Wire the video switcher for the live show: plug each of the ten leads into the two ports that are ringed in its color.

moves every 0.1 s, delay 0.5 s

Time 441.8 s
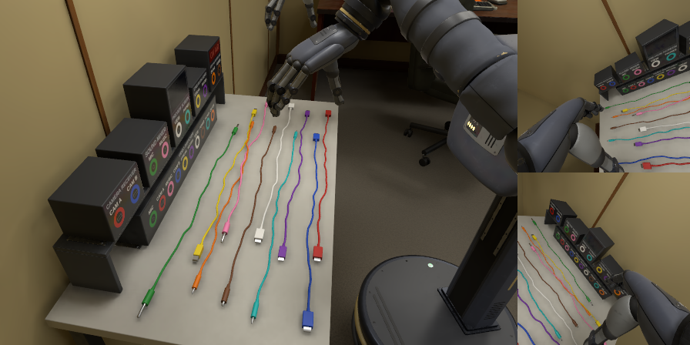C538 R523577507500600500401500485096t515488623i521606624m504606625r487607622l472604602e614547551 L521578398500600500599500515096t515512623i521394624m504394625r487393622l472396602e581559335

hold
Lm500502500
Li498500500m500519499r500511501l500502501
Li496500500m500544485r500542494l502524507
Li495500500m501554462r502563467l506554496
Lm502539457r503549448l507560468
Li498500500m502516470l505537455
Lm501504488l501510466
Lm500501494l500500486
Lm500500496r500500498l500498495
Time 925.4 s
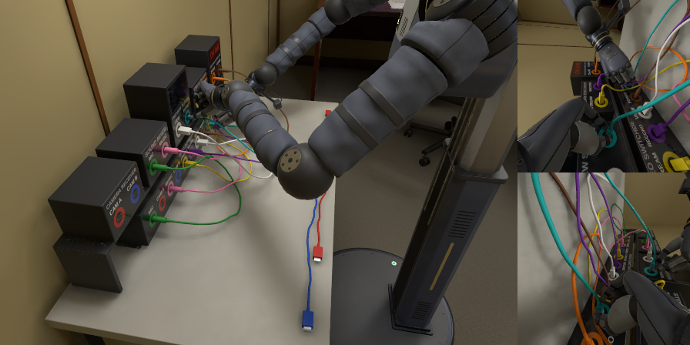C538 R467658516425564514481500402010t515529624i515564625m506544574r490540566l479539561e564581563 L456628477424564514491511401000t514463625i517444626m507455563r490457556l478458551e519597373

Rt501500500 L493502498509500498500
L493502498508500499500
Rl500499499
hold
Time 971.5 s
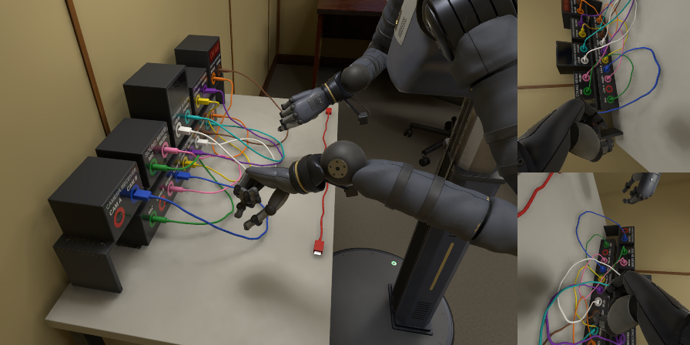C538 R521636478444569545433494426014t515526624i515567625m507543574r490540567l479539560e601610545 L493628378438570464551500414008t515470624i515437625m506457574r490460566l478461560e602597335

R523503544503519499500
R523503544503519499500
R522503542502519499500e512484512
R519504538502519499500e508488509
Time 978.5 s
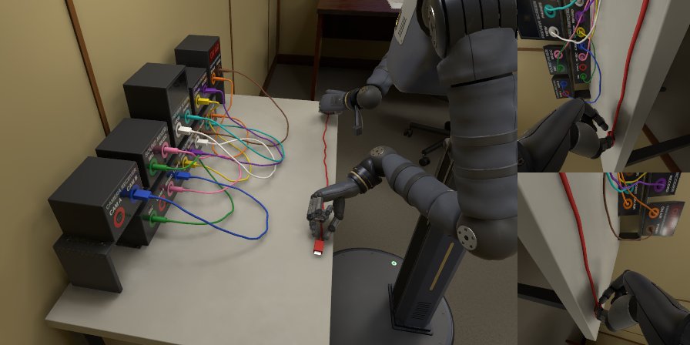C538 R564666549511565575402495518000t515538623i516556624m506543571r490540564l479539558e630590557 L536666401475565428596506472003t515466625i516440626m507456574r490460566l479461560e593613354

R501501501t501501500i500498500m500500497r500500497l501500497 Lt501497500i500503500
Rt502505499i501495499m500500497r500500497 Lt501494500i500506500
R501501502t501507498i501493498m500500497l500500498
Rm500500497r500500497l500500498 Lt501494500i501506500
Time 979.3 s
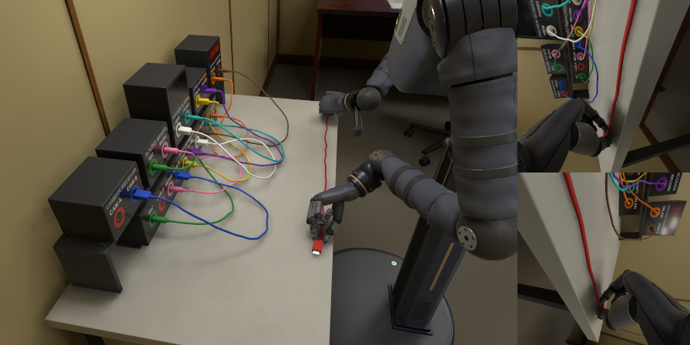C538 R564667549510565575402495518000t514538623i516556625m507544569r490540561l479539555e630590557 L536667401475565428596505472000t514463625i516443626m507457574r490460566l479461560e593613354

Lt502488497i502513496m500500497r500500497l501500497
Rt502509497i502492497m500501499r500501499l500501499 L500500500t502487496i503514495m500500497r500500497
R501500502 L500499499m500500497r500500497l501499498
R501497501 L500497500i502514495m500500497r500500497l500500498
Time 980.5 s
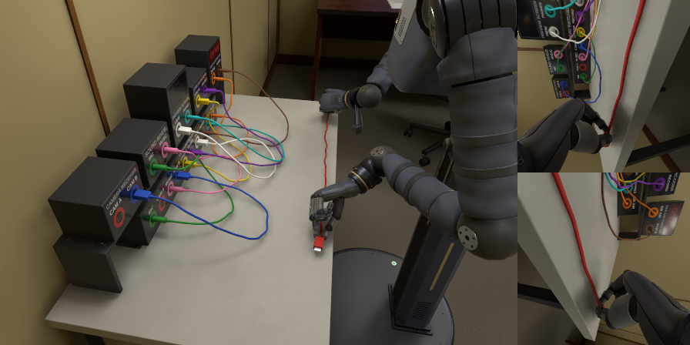C538 R564664549510565575402495518000t515539624i517556625m507545563r490543556l478542551e630589558 L537664402475565428596505472000t514461625i516445626m507456565r490460559l479460553e593613354

Lr500500501l500500501
hold
R498499499t501504499r500500501 L498499501t501491497i501509497
R495498499 L495498502
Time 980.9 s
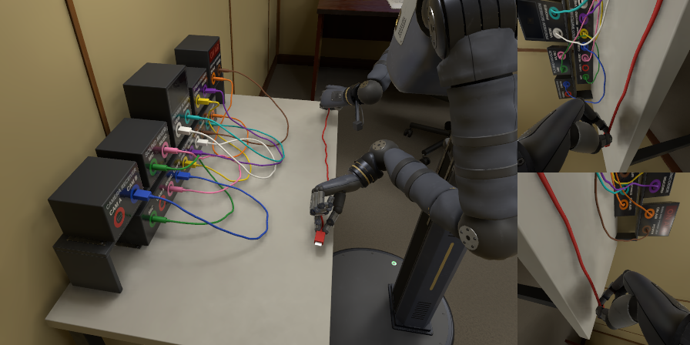C538 R564661548510566575402495518000t514538624i516556625m507544567r490542559l479541554e629588559 L537661402475565428596506472000t514462625i516445626m507456567r490458559l479459554e594613354

R488496500 L489497504
R482495500 L484495506
R480495500 L481494507
R481495500 L482494507e487505507
R487496499 L489496505
hold
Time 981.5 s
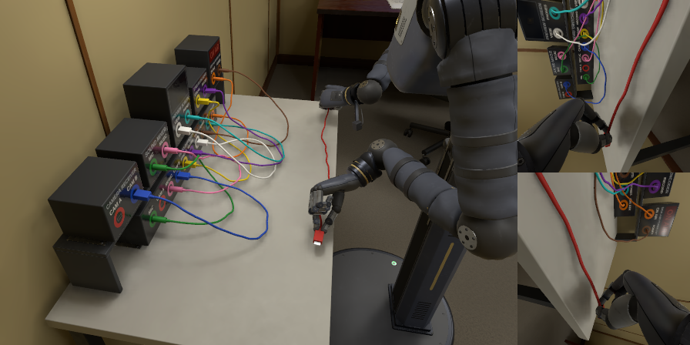C538 R563661548510565575402495518000t514538624i516556625m507544567r490542560l479541554e629589559 L536661403475565428596506472000t514462625i516445626m507456567r490458560l478459554e593613355

L500500500
hold
Rt501505499i501495499r500500499
R498499499m500501499
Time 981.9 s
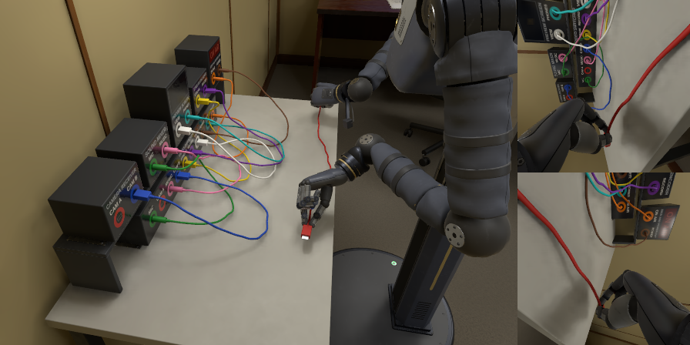C538 R555659548511565575402495518000t514538624i516556625m507544567r490542560l479541554e626591558 L528658406475565428596505472000t514462625i516445626m507456567r490458560l478459554e589616358

R495498497t501506498l500500499
R492496495i500494498r500500499
R491496494t501507498m500500499
R494497495i501494498r500500499
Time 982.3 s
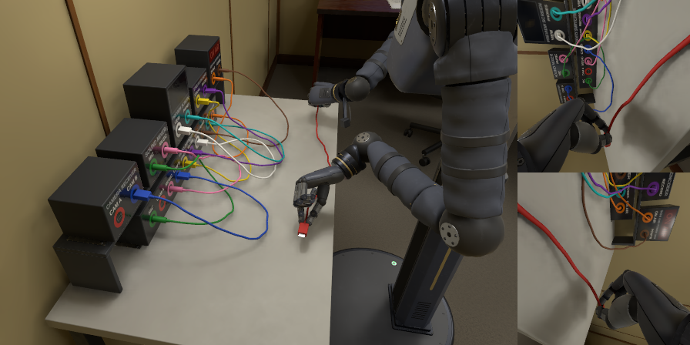C538 R554658548510565575402495518000t514538624i516556625m507544567r490542560l479541554e625592558 L527658406475565428596506472000t514462625i516445626m507456567r490458560l478459554e588616358

hold
hold
hold
Lr500500499l501500499e505500502
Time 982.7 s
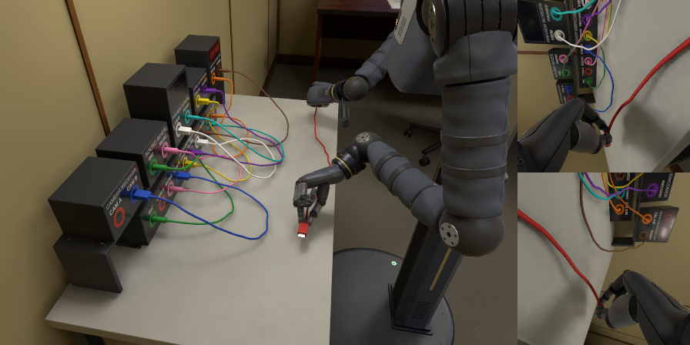C538 R552657547510565575402495518000t514538624i516555625m507545566r490542559l479541553e625593557 L527658406475565428596506472000t514462625i516445626m507456567r490458560l478459554e588616358

Li502510497e516499506
Lm500500499l500500499e526499511
R500500500 Lt501490497e530498514
R499499499 L500499500e528497514
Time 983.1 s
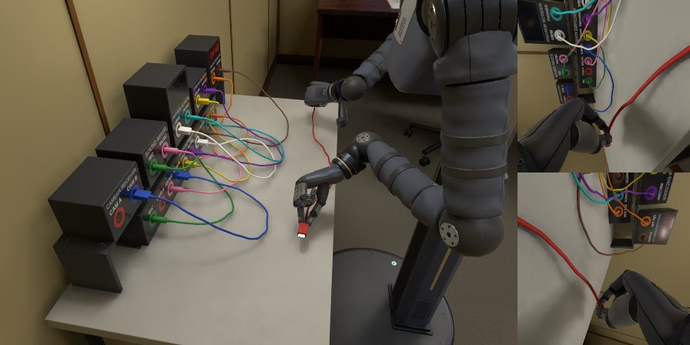C538 R550657546510565575402495518000t514538624i516555625m507544565r490542558l478541553e624595556 L527658406475565428596506472000t514462625i516445626m507456567r490458560l478459554e588616358

R497496496500498500500 L498498500500501501500e519497509
R494492492500495500500t501506498i501495498 L497497500500503501500e510497502
R488486486500491500500 L494494499500505500500
R483480479500487500500m500500501 L492491498500507500500
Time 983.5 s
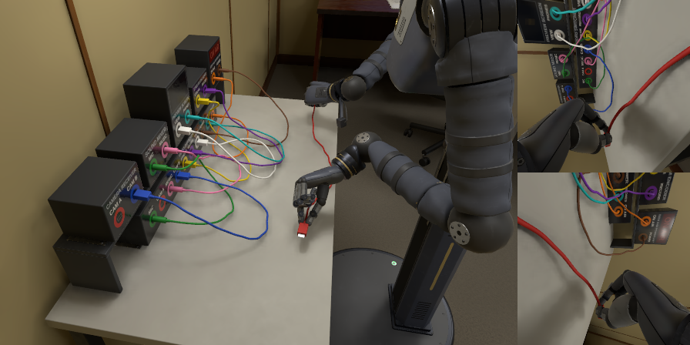C538 R550657546510565575402495518000t514538624i516555625m507544565r490542558l478541553e624594556 L527658406476566429596505472000t514462625i516445626m507456567r490458559l479459554e594616361

R481477474500485500500 L489487499500509500500
R479477472500485500500e488503502 L487485499500511500500
R480481470500485500500e487506499 L486484498500512500500
R481485468500485500500e488508496 L485484497500512500500
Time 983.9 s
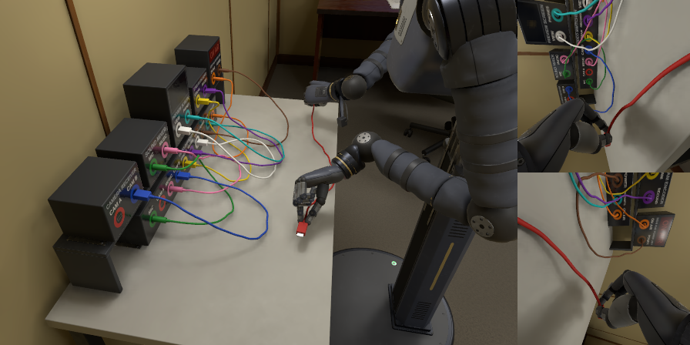C538 R549655544508565575401495515000t514538624i516555625m507544565r490542558l478541553e623594557 L527657406474565429595506470000t514462625i517445627m507456566r490458559l478459553e603614364

R483489465500485501500e489510493 L483483495500512500500
R483493463500484501500 L482483494500512500500
R483495461500484500500 L481484492500512500500
R483496461500484500500 L481485491500512500500
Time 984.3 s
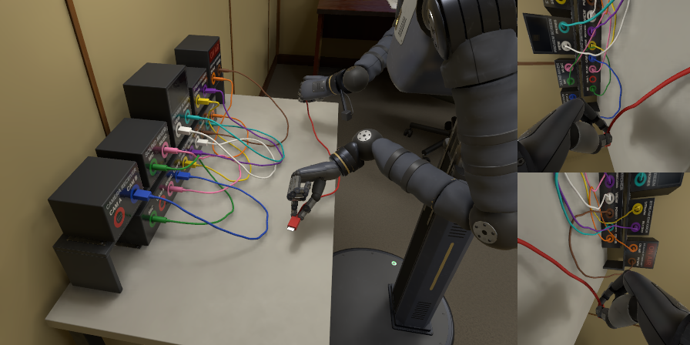C538 R541647535494565575400495497000t515539624i517556625m507544566r490542558l478541553e620595558 L523653406467565432592506460000t514462625i517445627m507456566r490458559l478459553e600613358

R483496461499485500500 L483487491500513500500
R483496461499485500500 L486490491500513500500
R484496461500485500500m500500499e480512489 L487491490500512500500
R483496461500485500500e478510489 L487492489500512500500
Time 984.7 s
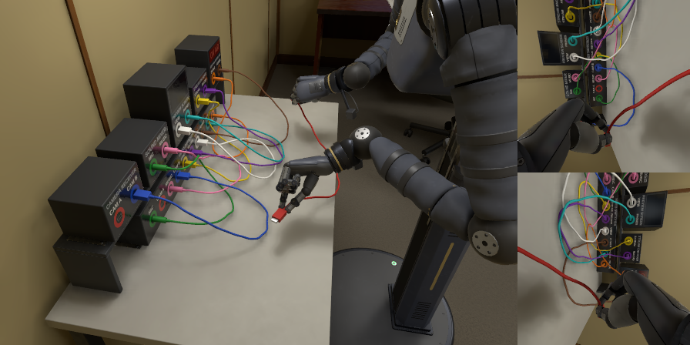C538 R532641519475565572404495472000t515539624i517556625m507544566r490542558l478541553e615599555 L514645405454565440582506443000t515462625i517445627m507456566r490458559l478459553e594610348

R483496461499485500500e478510488 L486492488500512500500
R483496462499485500500e478509488 L485492487500512500500
R484497461500484500500e477507489 L484492486500513500500
R484498461500484500500t501507498i501493498e475506488 L484492485501513500500
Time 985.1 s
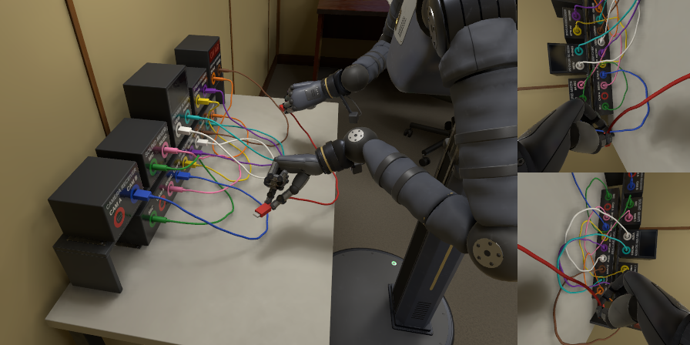C538 R523639501460565564413495451000t515539624i517556625m507544566r490542558l478541553e609605549 L507639401443565450569505428000t515462625i517445627m507456566r490458559l478459553e586602336

R485499461499486500500t501508498i501492498m500500499r500501499l500501499e475507485 L483493485500512500500
R486499460499488500500t501509497i501491497m500500498r500501498e476508481 L483493485500512500500
R486500459500490500500t501511496i501490496l500501499e476508477 L483492484500512500500
R487501459500491500500t501510497i501491497l500500499 L484492484500512500500
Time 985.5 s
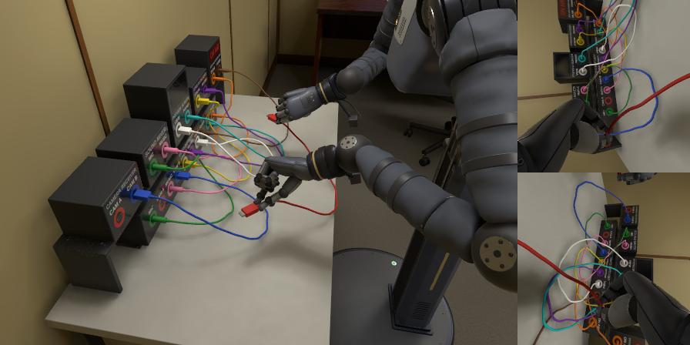C538 R516637484446565554426495433000t515539624i517556625m507545565r490542558l478541553e599610544 L500636397435565461555505417000t515462625i517445627m507456566r490458559l478459553e578590323

R488502459499491500500t501506498i501495498 L483492484500512500500
R488502459499490500500m500500501r500500501l501500501 L483492485500512500500
R488502459500490500500t501507498i501493498 L483493486500513500500
R488502459500490500500t501508497i501492497l501500500 L484494487500513500500
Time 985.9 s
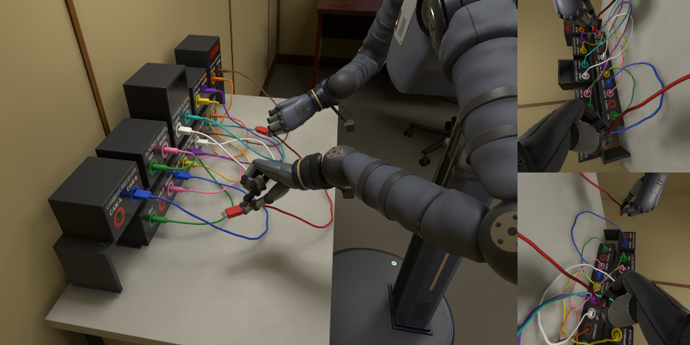C538 R509637466436565541442495419000t515539624i517555625m507545564r490543557l478541552e588613537 L493632391429565474539505408000t515462625i517445627m507456566r490458559l478459553e569573314

R488503459499490500500t501510497i501490497m500500499r500500499l500500499e476498477 L484495488500512500500
R487505460499490500500t502511496i502490496e475496478 L484495489500512500500
R483508463500490500500t502512496i502488496 L483496490500511500500
R479512467500491500500t502513496 L480497492500509500500
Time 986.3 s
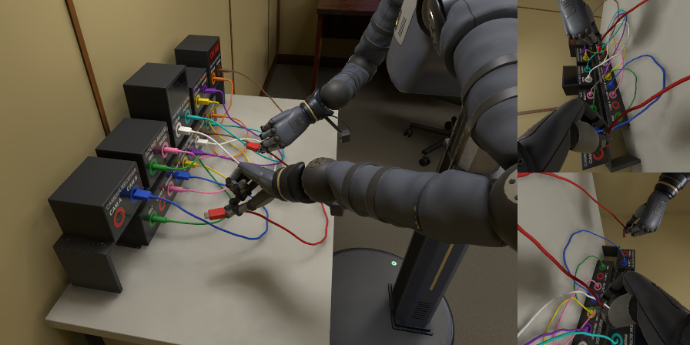C538 R503638448431565532454495412000t514539624i516556625m507545564r490543557l478541551e579616526 L485629384425565487521505402000t515462625i517445627m507456566r490458559l478459553e563557310

R473518473499493500500r499501499 L476498493500507500500
R469522480499495499500i502488495m499501499 L472498495500505500500e489517506
R466523487500495499500t502514495i502487495 L471500497500505500500
R464522492500496500500 L471502499500505500500
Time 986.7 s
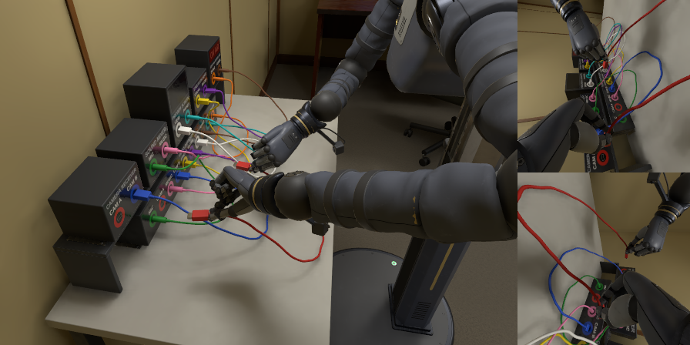C538 R497639430427565522467495406000t514539624i516555625m507545564r490543557l478542551e569616516 L478627380424565501503505400000t515462625i517445627m507456566r490458559l478459553e563553309

R462519499499497500500e477487489 L472503500500504500500
R460515504e471481493 L474502501500504500500
R461511508e468476495 L478502501500504500500
R466507508e471476495 L482502501500503500500
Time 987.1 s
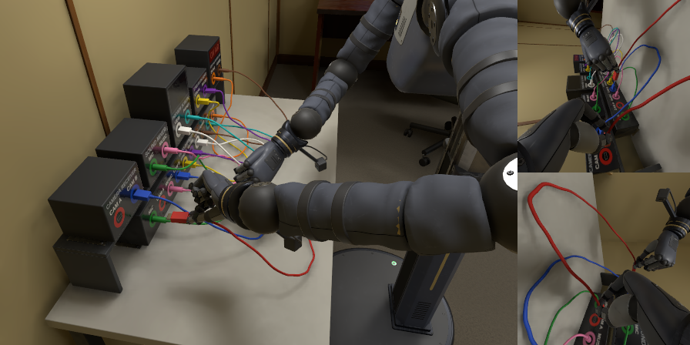C538 R488645418425565515476495403000t514539624i516555625m507545563r490543556l478542551e559613506 L470626377425565509492505400000t515462625i517445627m507456566r490458559l478459553e560559311

R475504507e480483496 L489501500
R485502504t502512496i502489496e489490496 L494500500499501500500
R494501502t502510497i502490497e495495498
Rt501506498i501494498m500499501e499499500 L500499500500500501500
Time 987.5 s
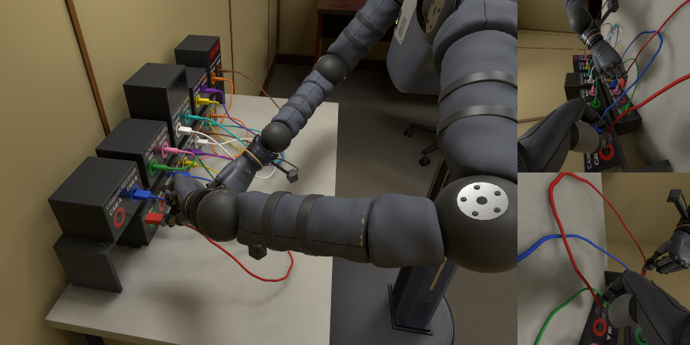C538 R469655416425565511481495402000t514539624i516555625m506546563r490543556l478542551e549607501 L456627377426565515485505401000t515462625i517445627m507456566r490458559l478459553e554569316

Rm500499502r500499501l501500501
Rt501507498r500499502
Rm500500502l501499502
R500500500500501500500 L499499500
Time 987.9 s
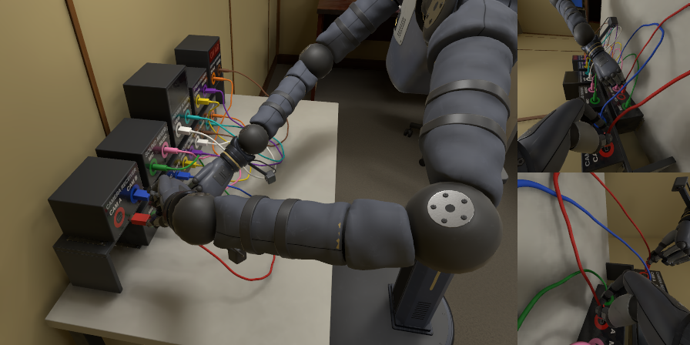C538 R458657418425566511481495402000t514539624i516555625m506546563r490543556l478542551e540599499 L450628377427566517481505402000t515462625i517445627m507456566r490458559l478459553e550574319

R498500501499502500500 L498499501501500499500
R496500501497503499500 L496500501
R494500501496504498500 L494501501501500499500
R493500501496504498500 L492501502501499499500
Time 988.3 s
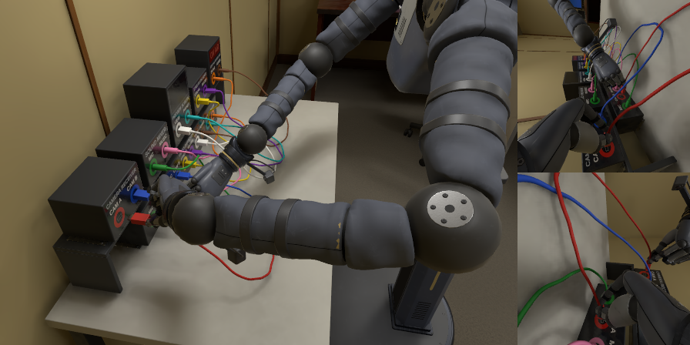C538 R457657419425566511481494402000t514539624i516555625m506545564r490542557l479541552e540599499 L450627377426565517481505402000t515462625i517445627m507456566r490458559l478459553e550574319

R494500501 L493500502
R496500501 L497500501
L499499500
R500499500
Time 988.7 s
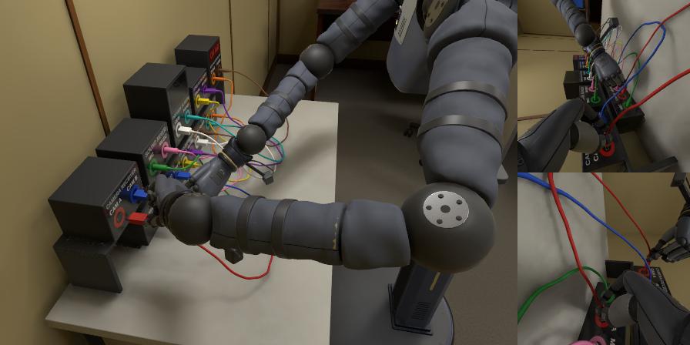C538 R456657419426567511478492403000t514539624i516555626m506545566r490542558l479541553e540599498 L449627377427566518481506402000t515462625i517445627m507456566r490458559l478459553e549574319

hold
hold
R499499500498501500500 L499501500
R498499500496502500500e501501500 L498502500
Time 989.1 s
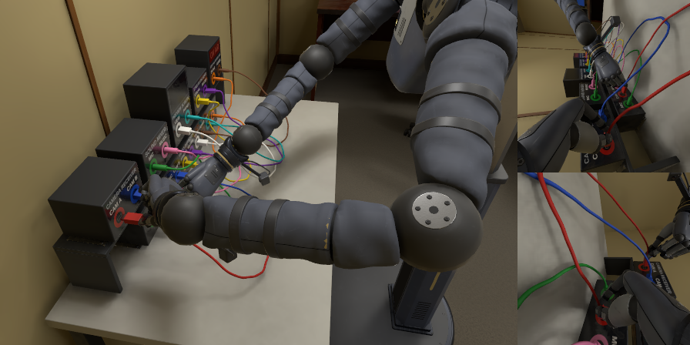C538 R454658419428568512475490404000t514539624i516555626m506545566r490542558l479541553e540599497 L447628378427566518482507402000t515462625i517445627m507456566r490458559l478459553e547576321

hold
L500501501
L500500501
hold
hold
